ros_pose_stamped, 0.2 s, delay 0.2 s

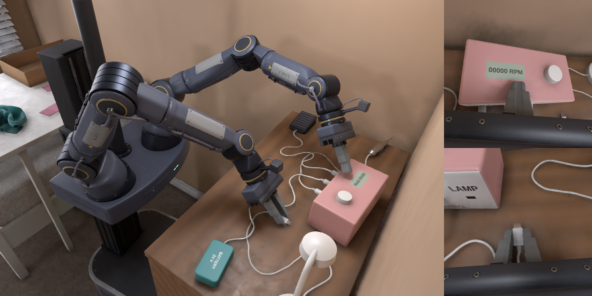R 619 -76 17, 65 -10 -75, -15 -99 0, 16. L 733 77 114, 54 -44 -72, -34 -89 29, 0. Base. Camera 728 -623 675, -36 69 -63, 88 47 1
right_pose: {position: {x: 0.6185, y: -0.0755, z: 0.0174}, orientation: {x: 0.933, y: -0.068, z: 0.353, w: 0.025}}
right_gripper: {position: 0.0159}
left_pose: {position: {x: 0.7331, y: 0.0772, z: 0.1136}, orientation: {x: 0.921, y: -0.114, z: 0.316, w: 0.199}}
left_gripper: {position: 0.0000}
base: {forward: 0.0000, left: 0.0000, turn_left: 0.000}

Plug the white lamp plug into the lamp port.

right_pose: {position: {x: 0.6180, y: -0.0755, z: 0.0179}, orientation: {x: 0.933, y: -0.068, z: 0.353, w: 0.025}}
right_gripper: {position: 0.0000}
left_pose: {position: {x: 0.7342, y: 0.0766, z: 0.0925}, orientation: {x: 0.921, y: -0.114, z: 0.316, w: 0.199}}
base: {forward: -0.0001, left: 0.0000, turn_left: 0.000}
